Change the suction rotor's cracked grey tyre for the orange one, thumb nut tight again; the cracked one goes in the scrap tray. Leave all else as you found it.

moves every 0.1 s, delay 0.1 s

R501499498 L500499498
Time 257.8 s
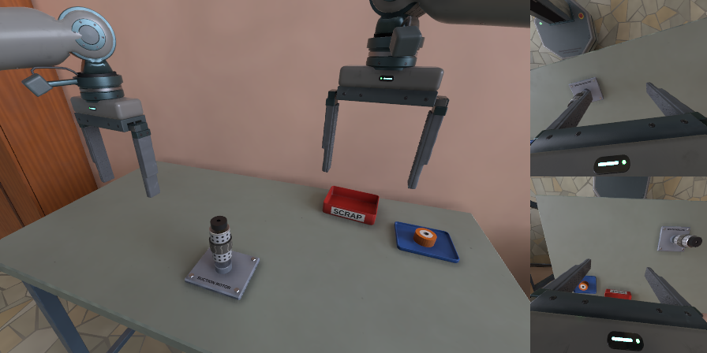C526 R544548346500600500410500544128e597496280 L430561360500600500410500544128e368504303

B500500504
B501499514
B501497527
L500499499 B502496540
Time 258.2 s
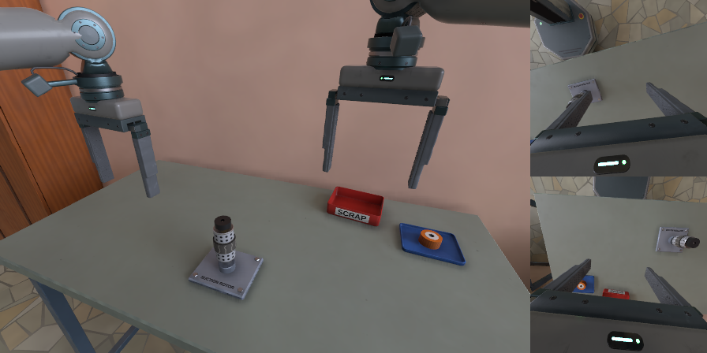C526 R544548346500600500410500545128e596496280 L430561360500600500410500545128e368504303

B503495551
B504495561
B504494568
R500499499 B504494573
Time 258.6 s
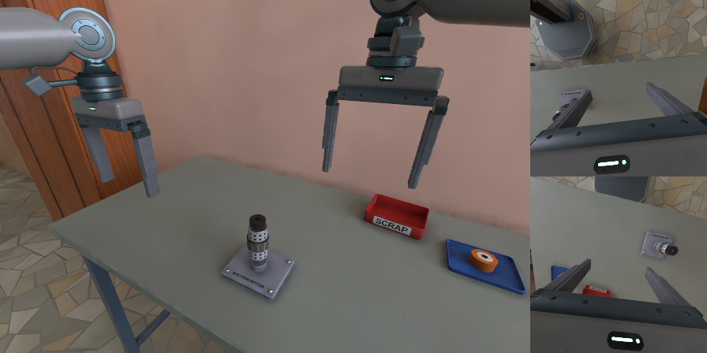C526 R544548346500600500410500544128e596496280 L430561360500600500410500545128e368504303

B504493575
B504494575
L501498498 B503494572
B503494566
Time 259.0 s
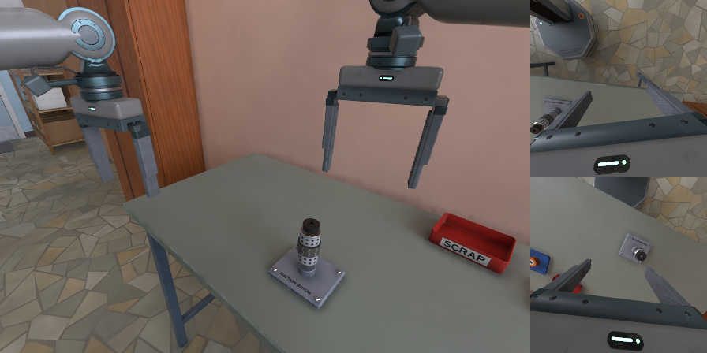C526 R544548346500600500410500544128e596496280 L430561360500600500410500545128e368504303

B503495558
B503496548
B502497536
B501498522
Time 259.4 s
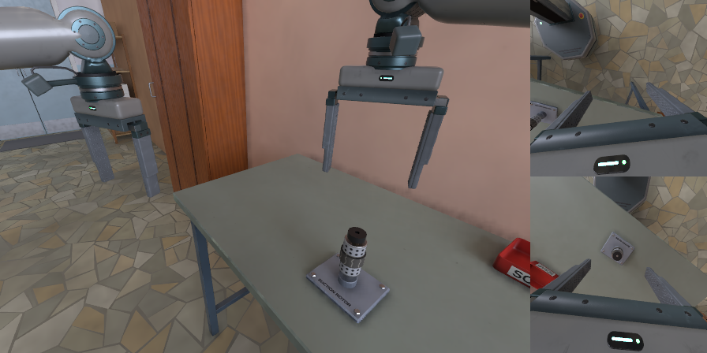C526 R544548346500600500410500544128e597496280 L430561360500600500410500545128e368504303

B500499509
hold
hold
hold
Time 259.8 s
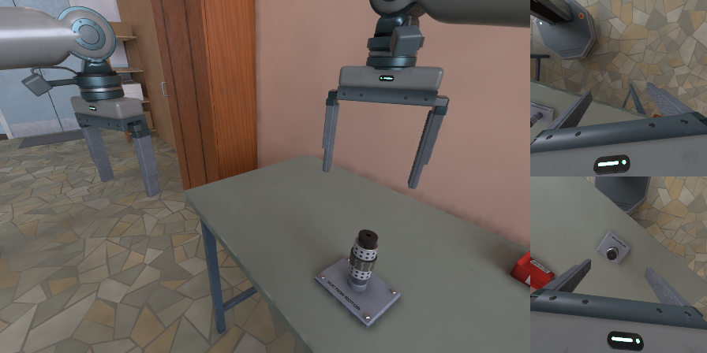C526 R544548346500600500410500545128e596496280 L430561360500600500410500545128e368504303

hold
R501503498500513500477
R503507497500528500460
R506516496500548500466e501493493
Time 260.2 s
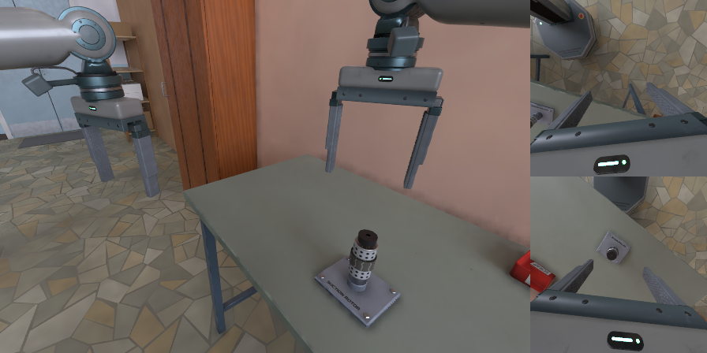C526 R544549346500600500416500554088e597495280 L430561360500600500410500545128e368504303

R508524496501563500472e502490490
R510532495501572500500e502489489
R511536494500577500500e501489489
R511537494500578500500e498488490
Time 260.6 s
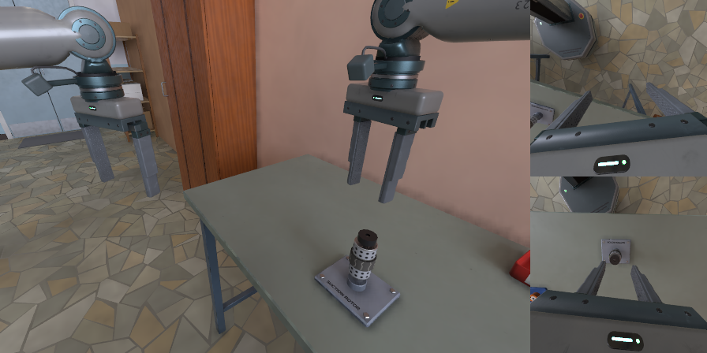C526 R547558345500600500472500596060e597492276 L430561360500600500410500545128e368504303

R511535494500579500500e494487490
R509530495501579500500e489484490
R508524495501578500500e485483491
R505517496501569500500e483484492
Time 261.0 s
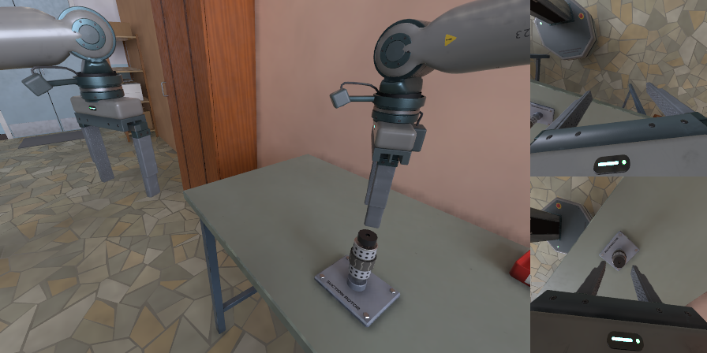C526 R549569344500600500554500584060e595487273 L430561360500600500410500545128e368504303

R504511497500556500500e484486494
R503506498500537500500
hold
hold
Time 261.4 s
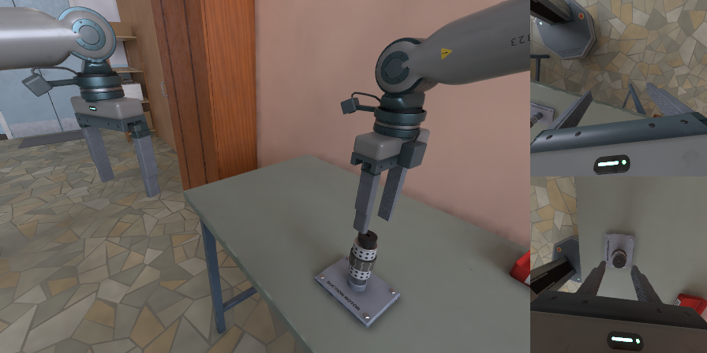C526 R550572343500600500588500548060e591483271 L430561360500600500410500545128e368504303

R501499498
hold
hold
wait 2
R500499498
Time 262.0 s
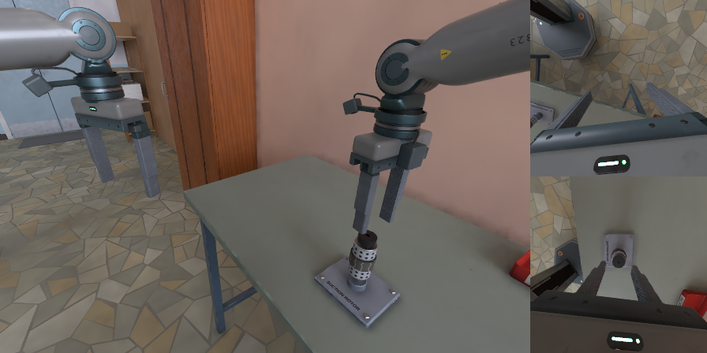C526 R550572343500600500589500546060e590483271 L430562360500600500410500545128e368504303

R500498497
hold
hold
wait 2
R501500499501512500500
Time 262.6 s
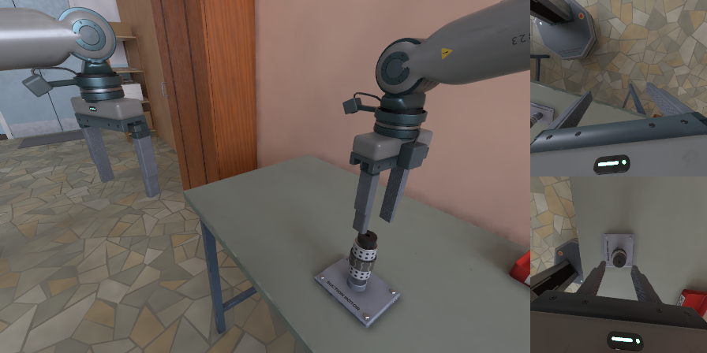C526 R550572343500600500589500547060e590483271 L430562360500600500410500545128e368504303

R501501499501525501500
R500503499501542500500
R500506499500555500500e472487497
R499509499500564500500e465486497
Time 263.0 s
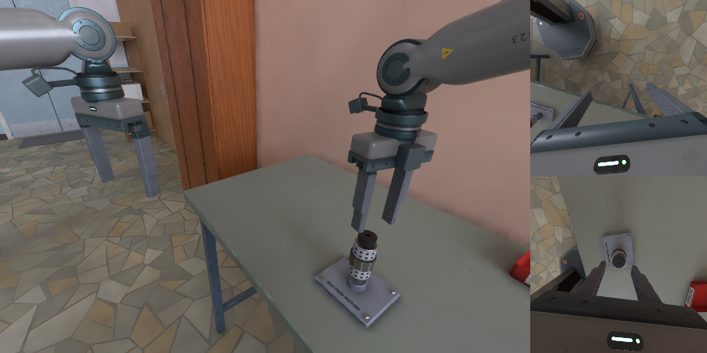C526 R550572343500600500598500520060e586480269 L430562360500600500410500545128e368504303

R500511500500568500500e462487498
R500512500500568500500e461489499
R501512501500568500500e470494502
R501512501501567500500e482499504
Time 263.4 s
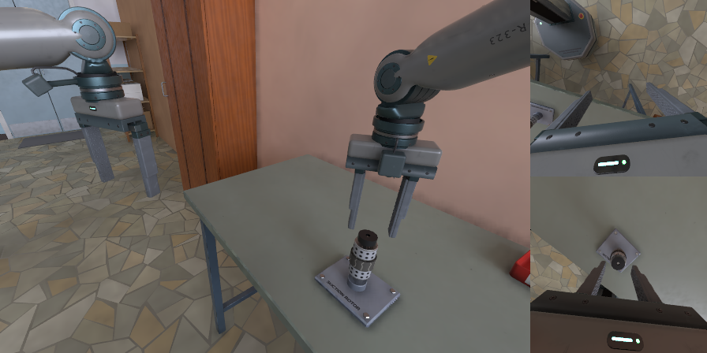C526 R550576343500600500586500450060e575476269 L430561360500600500410500545128e368504303

R501511501501567500500e493503506
R500510500500567500500e498505507
R500508500500567500500e501506507
R500507499500567500500e501505506
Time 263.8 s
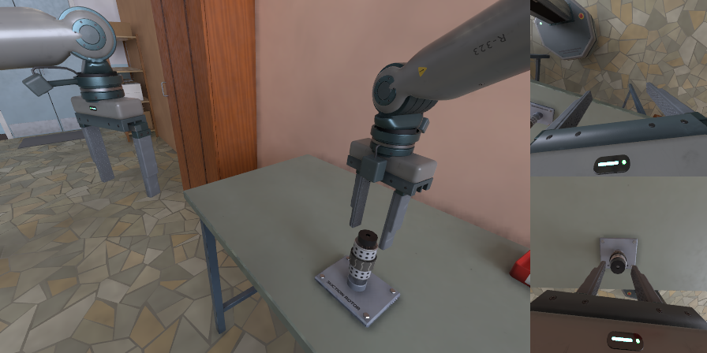C526 R550580344500600500531500405060e573476270 L430561360500600500410500545128e368504303

R500506499500566500500e502505505
R500504499500561500500e505505505
R500503499500553500500e504505505
R500501499500539500500
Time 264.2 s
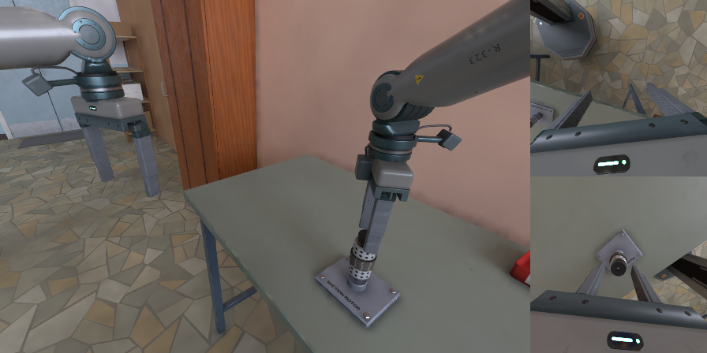C526 R550582344500600500462500407060e575477271 L430561360500600500410500545128e368504303

R501500498500523500460
R500499498500510500460
R501499498500503500460
R500499498500501500467
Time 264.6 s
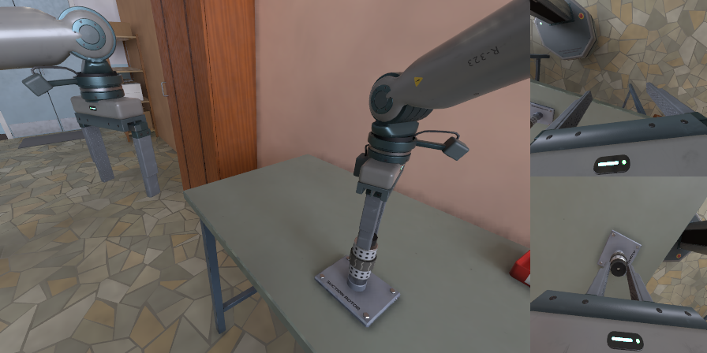C526 R550582344500600500440500420033e574477271 L430561360500600500410500545128e368504303

hold
R500500498500493500500e508505504
R500500498500480500500e524512507
R500500498500460500500e544523511
R500499498500441500500
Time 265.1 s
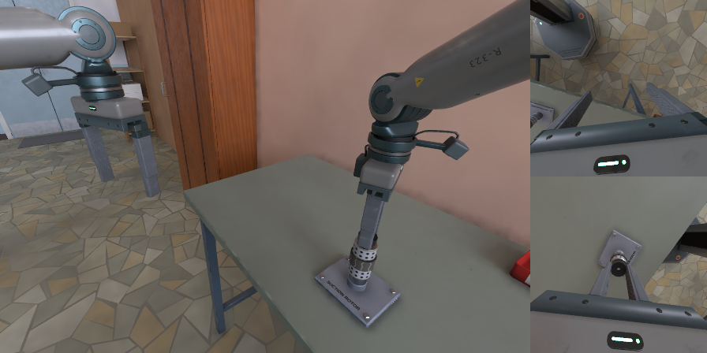C526 R550582344501600500449500414033e580479272 L430561360500600500410500545128e368504303

R500499498500428501500
R500499498500421501500
R500499498500418501500
R500499498500417501500
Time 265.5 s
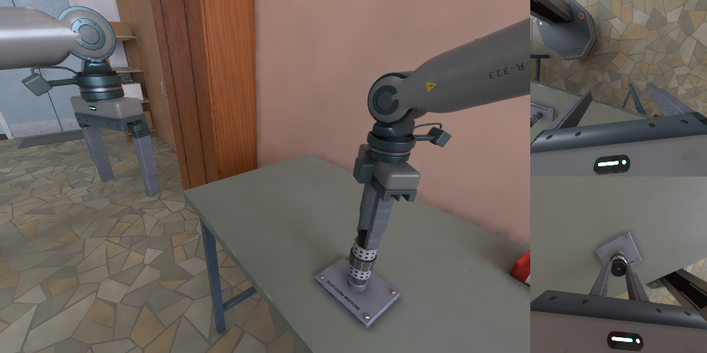C526 R550582344501600500521500402032e593488275 L430561360500600500410500545128e368504303

R500499498499417501500
R500499498499417500500
R500499498499417500500
R500499498499417500500e519531513
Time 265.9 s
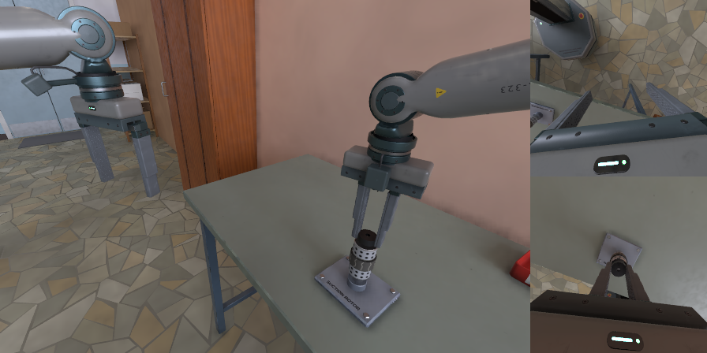C526 R550582344500600501589500455032e603498278 L430561360500600500410500545128e368504303

R500499498499417500500
R500499498499417500500
R500499498500417500500
R500499498500418500500e510527511
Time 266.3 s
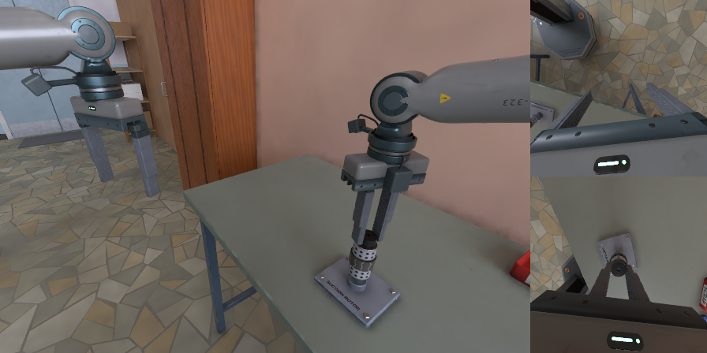C526 R550582344500600500591500542032e608507282 L430561360500600500410500545128e368504303

R501499498500418500500
R501499498500418499500
R501499498500420499500e505518507
R501499498500424499500
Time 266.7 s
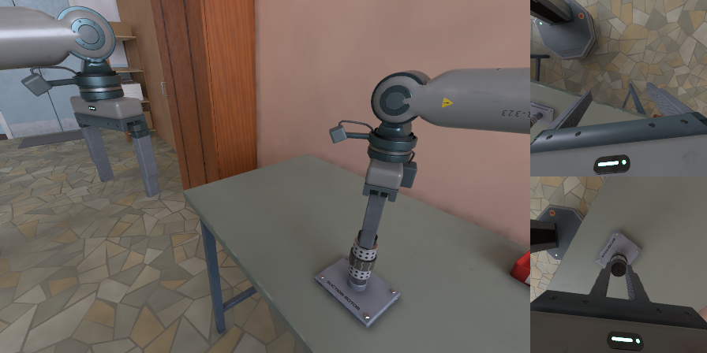C526 R550582344500600500525500597032e611515284 L430561360500600500410500545128e368504303

R501499498500427500500e502514506
R501499498500425500500
R501499498501422500500
R501499498501421500500e503520508
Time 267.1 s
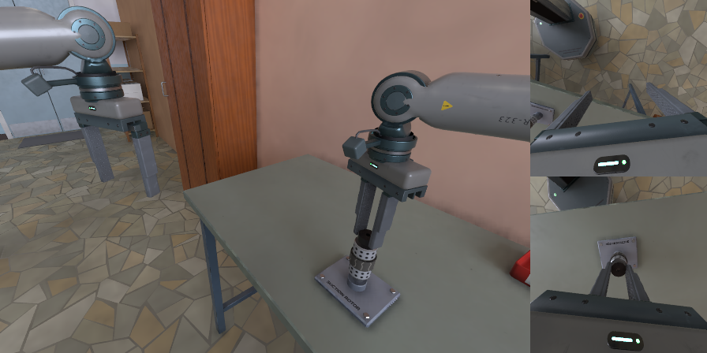C526 R550582344500600500446500584032e612519286 L430561360500600500410500545128e368504303

R501499499501421500500
R501499499501421500500
R500499499501425500500
R500499499501445500500e501512504
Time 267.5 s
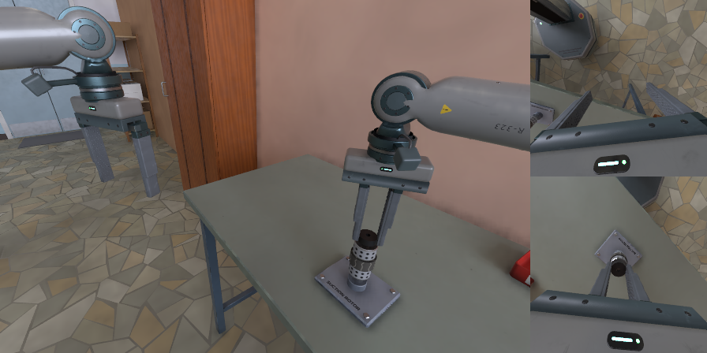C526 R550582344500600500401500515032e613526288 L430561360500600500410500545128e368504303

hold
hold
R500500499500495501500
hold
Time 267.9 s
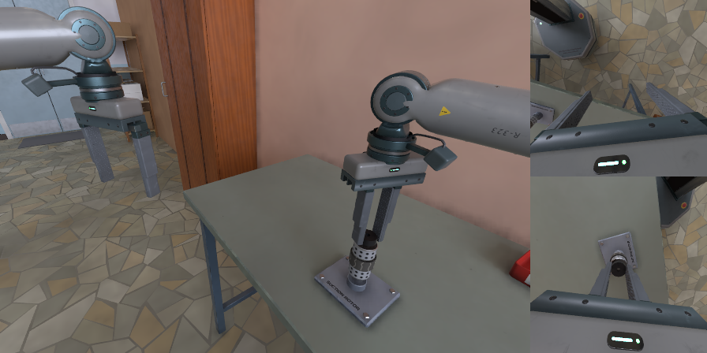C526 R550582344500600500402500478032e613527289 L430561360500600500410500545128e368504303

hold
hold
R501500498500524501515e499489496
R501500498501547500500
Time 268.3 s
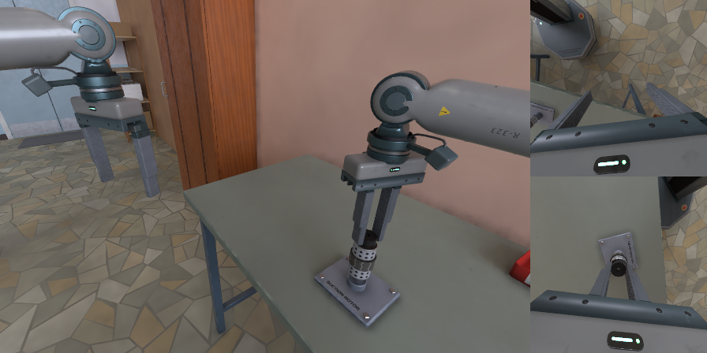C526 R550582344500600500403500478032e613526289 L430561360500600500410500545128e368504303

R501499498501567500500
R500498498501574500500e497480493
R500498498500578501500
R501499498500580501500e494479494
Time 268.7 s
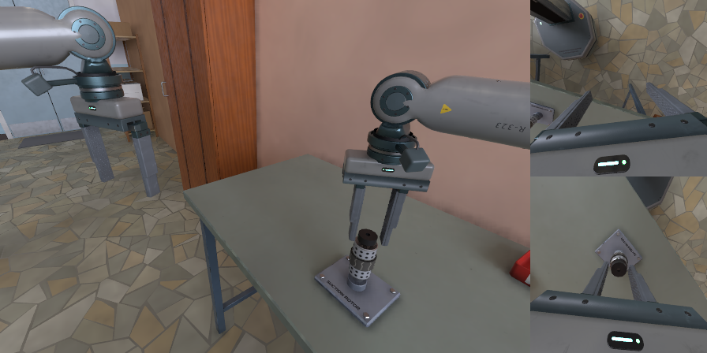C526 R550582344501600500406500534047e613521287 L430561360500600500410500545128e368504303

R501499499500582501500
R500499499500583500500
R500499499500583500500e491477493
R500499498501583500500
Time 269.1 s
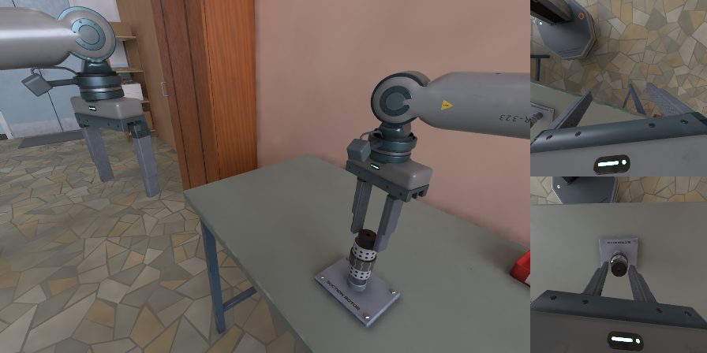C526 R550582344500600500477500597047e610513284 L430561360500600500410500545128e368504303

R501498499501582500500
R501499498501582500500e487475491
R501499499500582501500
R500499499500583500500
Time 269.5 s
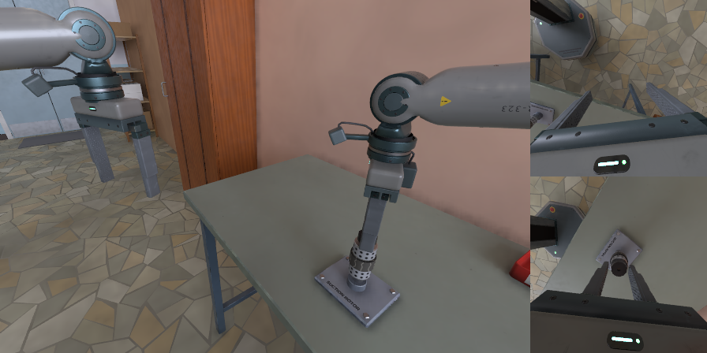C526 R550582344500600500561500579047e607505281 L430561360500600500410500545128e368504303

R500498499500583500500e481472491
R500499499501583500500
R501499499501583500500
R501499498501583500500e474472491
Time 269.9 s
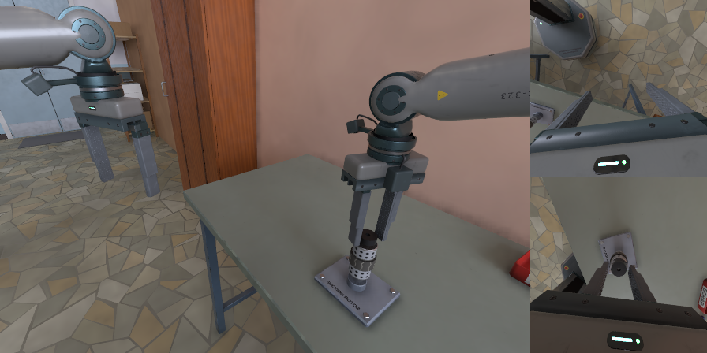C526 R550582344500600500600500501047e601496278 L430561360500600500410500545128e368504303

R501499498500582500500
R501498499500582500500
R500499499500582500500e465474491
R501498499500583500500
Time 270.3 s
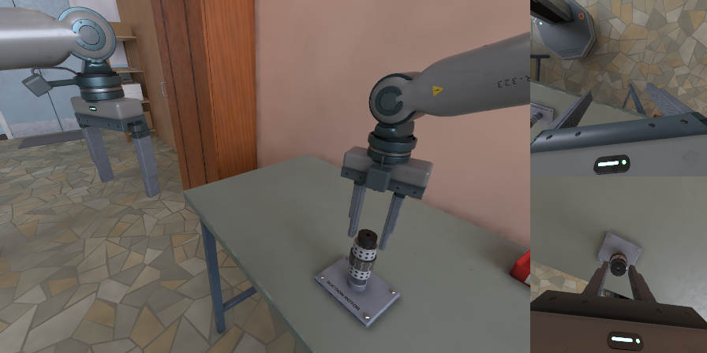C526 R550582344500600500563500423047e592487275 L430561360500600500410500545128e368504303

R501498499500583500500
R501498499500580500460
R500499499500542500460e494498501
R501499497500493500490e524516508
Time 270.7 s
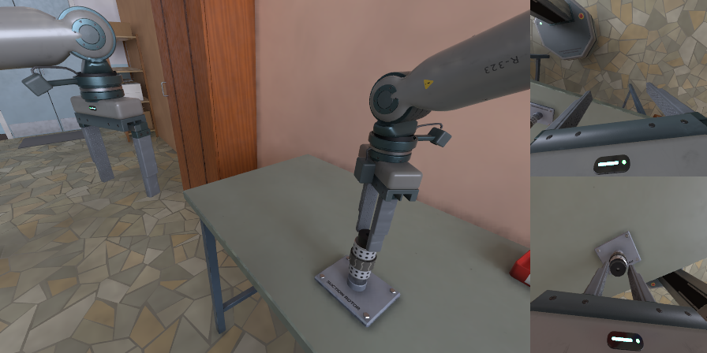C526 R550582344500600500481500402034e582480272 L430561360500600500410500545128e368504303

R501499497500452500490
R501499498500430500490
R501499498500421500500
R501499498500417500500
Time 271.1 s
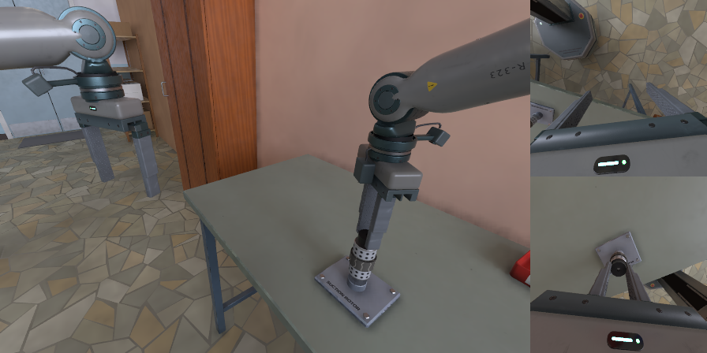C526 R550582344500600500523500403034e593488275 L430561360500600500410500545128e368504303

R501499498500416500500
R501499498500416500500
R501499498500416500500
R501499498500416500500e521531512
